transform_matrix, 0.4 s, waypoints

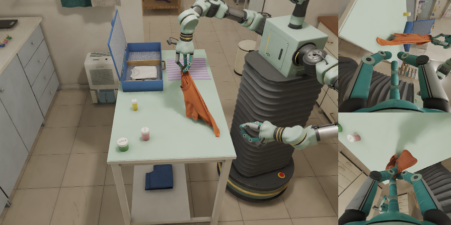R 601 -32 1126, 10 8 -99, -98 -17 -11, 2, tips 0 0 145, -5 13 142, -13 1 149. L 424 319 983, 50 -78 -37, 60 0 80, 16, tips 0 16 147, 14 -8 147, -13 -8 146. Base. Camera 1008 1060 1855, -22 -72 -66, -96 30 -1
right matrix: 0.182 -0.978 0.101 0.601 -0.981 -0.174 0.080 -0.032 -0.061 -0.114 -0.992 1.126; gripper: 0.002; thumb: 0.000 0.000 0.145; index: -0.005 0.013 0.142; middle: -0.013 0.001 0.149
left matrix: 0.626 0.599 0.500 0.424 0.622 0.003 -0.783 0.319 -0.470 0.801 -0.371 0.983; gripper: 0.016; thumb: 0.000 0.016 0.147; index: 0.014 -0.008 0.147; middle: -0.013 -0.008 0.146
base: 0.000 0.000 0.000

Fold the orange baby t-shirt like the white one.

right matrix: 0.180 -0.983 0.045 0.632 -0.984 -0.178 0.029 -0.082 -0.021 -0.049 -0.999 1.066; gripper: 0.047; thumb: 0.000 0.027 0.123; index: -0.028 -0.016 0.113; middle: 0.031 -0.018 0.109
left matrix: 0.626 0.598 0.500 0.424 0.622 0.003 -0.783 0.319 -0.470 0.801 -0.370 0.983; gripper: 0.015; middle: -0.014 -0.008 0.146
